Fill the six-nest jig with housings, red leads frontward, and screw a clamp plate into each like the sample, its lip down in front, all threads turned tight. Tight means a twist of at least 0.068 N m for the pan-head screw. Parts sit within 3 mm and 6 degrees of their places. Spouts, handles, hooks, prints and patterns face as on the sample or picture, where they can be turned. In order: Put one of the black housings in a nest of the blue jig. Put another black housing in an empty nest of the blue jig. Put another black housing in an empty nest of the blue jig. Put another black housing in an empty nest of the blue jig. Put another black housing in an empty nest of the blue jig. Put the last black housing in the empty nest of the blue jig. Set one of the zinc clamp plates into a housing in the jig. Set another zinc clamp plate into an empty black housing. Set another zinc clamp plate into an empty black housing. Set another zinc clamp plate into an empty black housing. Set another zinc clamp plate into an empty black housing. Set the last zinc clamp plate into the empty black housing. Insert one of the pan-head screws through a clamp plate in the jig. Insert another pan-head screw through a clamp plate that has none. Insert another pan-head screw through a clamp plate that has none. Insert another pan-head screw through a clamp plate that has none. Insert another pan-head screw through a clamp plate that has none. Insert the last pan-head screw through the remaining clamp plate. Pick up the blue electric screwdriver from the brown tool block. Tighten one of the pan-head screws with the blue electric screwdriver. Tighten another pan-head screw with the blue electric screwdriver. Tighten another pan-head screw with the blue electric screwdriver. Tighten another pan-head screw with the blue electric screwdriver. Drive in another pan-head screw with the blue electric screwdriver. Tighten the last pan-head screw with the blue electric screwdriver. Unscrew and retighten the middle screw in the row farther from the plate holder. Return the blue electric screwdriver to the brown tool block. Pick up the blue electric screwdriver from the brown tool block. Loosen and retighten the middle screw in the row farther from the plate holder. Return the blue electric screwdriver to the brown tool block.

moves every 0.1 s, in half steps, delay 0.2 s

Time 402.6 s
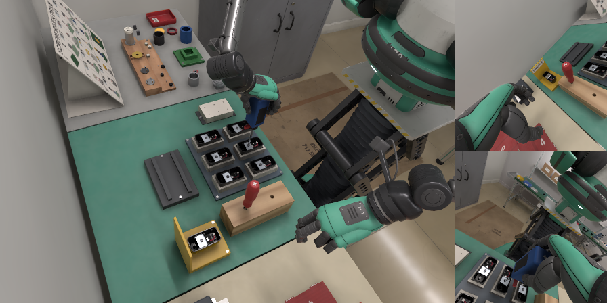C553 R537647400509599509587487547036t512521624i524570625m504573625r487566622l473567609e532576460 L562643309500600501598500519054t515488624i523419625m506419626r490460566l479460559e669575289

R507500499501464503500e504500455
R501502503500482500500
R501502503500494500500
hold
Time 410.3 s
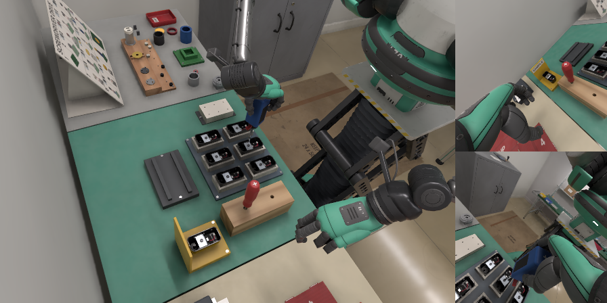C553 R536645399506599511574488567036t512521624i522571625m504573625r487566622l473567609e532575453 L562643309500600501598500519054t515488624i523419625m506419626r490460566l479460559e669575289

R501500498499524502500
R502500501499512502500
hold
hold
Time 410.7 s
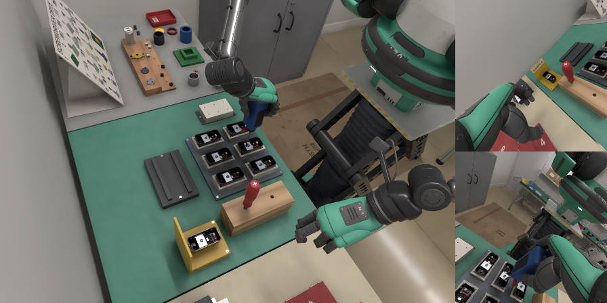C553 R535646397509599509588488546036t512521624i522571625m504573625r487566622l473567609e532577455 L562643309500600501598500519054t515488624i523419625m506419626r490460566l479460559e669575289

hold
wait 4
R504500500
R504502495
R504506493
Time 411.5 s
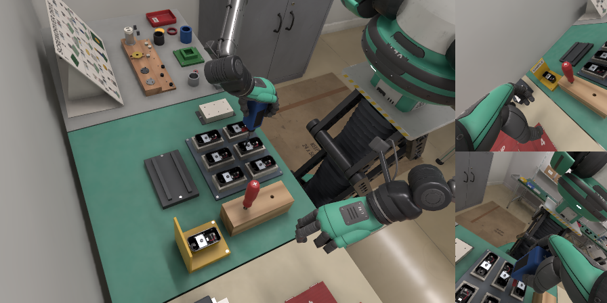C553 R534646396509599509589488545036t512521624i522571625m504573625r487566622l473567609e532577455 L562643309500600501598500519054t515488624i523419625m506419626r490460566l479460559e669575289

R504508497e503504475
R504508502
R504506502
R505506503
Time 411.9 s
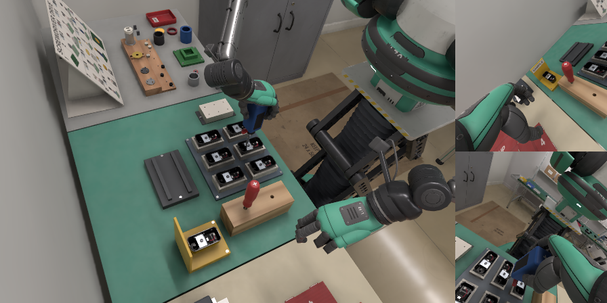C553 R535647395509599509589488545036t512521624i522571625m504573625r487566622l473567609e532577454 L562643309500600501598500519054t515488624i523419625m506419626r490460566l479460559e669575289

hold
R507500504
R507498504
R507498504
